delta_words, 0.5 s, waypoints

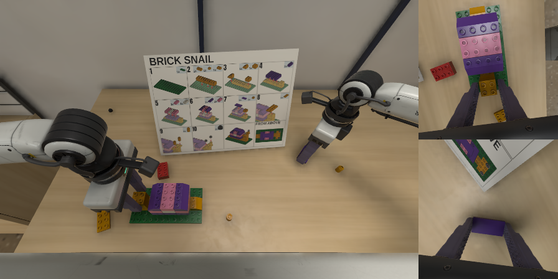R 319 508 312, -1 100 0, 66 1 75, 63. L -180 457 146, 0 100 0, 0 0 -100, 39. Base. Head 0 54. Camera 523, 0 81 58, 100 0 0

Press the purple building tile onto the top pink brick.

R left 43 up 50 near 17 cw 6 close 10 L left 39 up 46 away 25 B500500500
